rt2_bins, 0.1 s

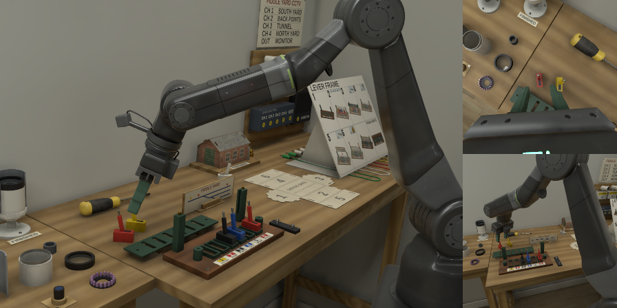R 635 231 86, 32 14 -94, 40 -92 0, 42. Base. Camera 104 1080 486, 36 -89 -28, -92 -39 8

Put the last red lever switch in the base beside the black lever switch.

0 129 128 125 128 128 128 158 128 128 128
